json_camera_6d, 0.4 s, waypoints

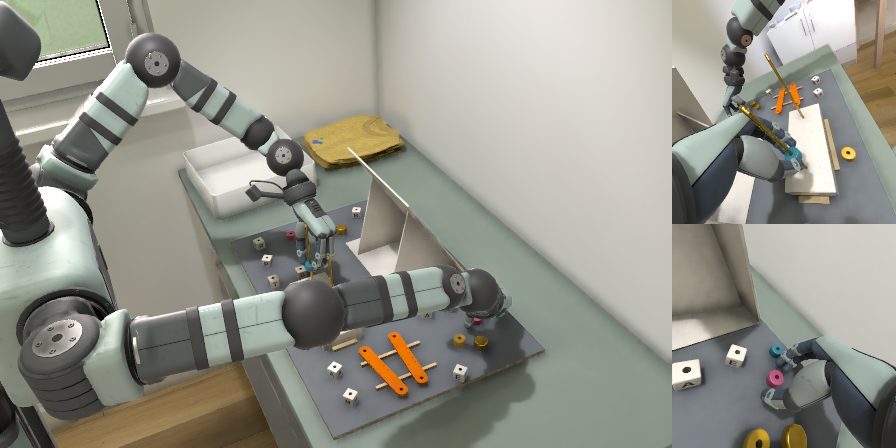R 257 168 1189, -12 65 75, 76 -43 49, 34, tips 12 16 105, 20 63 105, 5 62 105, -9 34 56. L -47 71 1229, -13 92 36, -80 -31 51, 16, tips 13 -24 105, 20 -52 106, 5 -53 106, -8 -34 55. Base. Camera 1629, -7 -81 -58
{"right": {"position": [0.257, 0.168, 1.189], "rotation": [-0.642, -0.631, 0.436, 0.756, -0.428, 0.494], "gripper": 0.034, "thumb": [0.012, 0.016, 0.105], "index": [0.020, 0.063, 0.105], "middle": [0.005, 0.062, 0.105], "ring": [-0.009, 0.034, 0.056]}, "left": {"position": [-0.047, 0.071, 1.229], "rotation": [-0.587, 0.226, -0.778, -0.800, -0.312, 0.513], "gripper": 0.016, "thumb": [0.013, -0.024, 0.105], "index": [0.020, -0.052, 0.106], "middle": [0.005, -0.053, 0.106], "ring": [-0.008, -0.034, 0.055]}, "base": [0.000, 0.000, 0.000]}

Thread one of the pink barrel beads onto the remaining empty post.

{"right": {"position": [0.257, 0.168, 1.189], "rotation": [-0.642, -0.630, 0.436, 0.756, -0.429, 0.494], "gripper": 0.035, "thumb": [0.013, 0.015, 0.105], "index": [0.020, 0.063, 0.105], "middle": [0.005, 0.062, 0.105], "ring": [-0.009, 0.034, 0.056]}, "left": {"position": [-0.044, 0.108, 1.256], "rotation": [-0.588, 0.233, -0.775, -0.800, -0.311, 0.513], "gripper": 0.013, "thumb": [0.013, -0.026, 0.105], "index": [0.020, -0.050, 0.105], "middle": [0.005, -0.052, 0.105], "ring": [-0.008, -0.034, 0.054]}, "base": [0.000, 0.000, 0.000]}
